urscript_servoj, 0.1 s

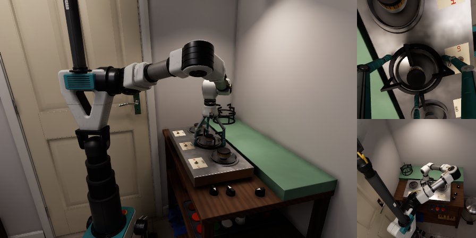R joints 67 130 -90 117 -84 64 100, 156 -573 872, 1 1 -100, 43 90 1, 157, tips 0 -85 199, 72 43 199, -74 44 199. Torso joints 330. Base. Camera -843 -543 1335, 94 13 -32, 12 -99 -3
servoj([1.1744, 2.2724, -1.5790, 2.0333, -1.4598, 1.1225, 1.7476])
rq_move(26)
set_thumb([0.000, -0.085, 0.199])
set_index([0.072, 0.043, 0.199])
set_middle([-0.074, 0.044, 0.199])
set_torso([0.330])
set_base([0.000, 0.000, 0.0000])

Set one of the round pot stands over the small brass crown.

servoj([1.1700, 2.2911, -1.5424, 2.0392, -1.4375, 1.1523, 1.7373])
rq_move(21)
set_thumb([0.000, -0.087, 0.199])
set_index([0.074, 0.044, 0.199])
set_middle([-0.076, 0.045, 0.199])
set_base([0.000, 0.000, 0.0003])
